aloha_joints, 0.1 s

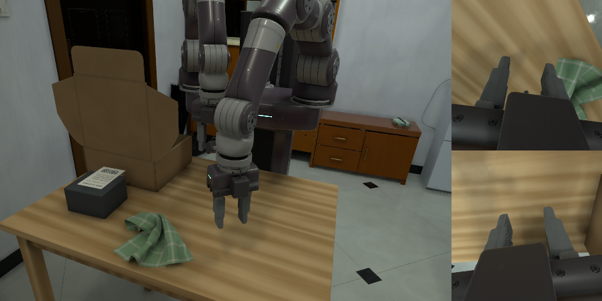R joints -32 7 35 111 0 27 28, 319 -27 193, -1 0 -100, 9 -100 0, 43. L joints -13 42 22 83 0 34 54, 493 93 118, 0 0 -100, 66 -75 -1, 43. Torso joints 747. Base. Camera 998 258 510, -86 -31 -41, -36 93 4
[-0.221, 0.730, 0.376, 1.445, -0.008, 0.593, 0.945, 0.46, -0.562, 0.124, 0.605, 1.939, -0.005, 0.479, 0.481, 0.46, 0.747, 0.000, 0.000, 0.000]

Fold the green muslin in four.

[-0.291, 0.837, 0.335, 1.325, -0.005, 0.640, 1.088, 0.46, -0.561, 0.124, 0.605, 1.939, -0.003, 0.479, 0.478, 0.46, 0.747, 0.000, 0.000, 0.000]
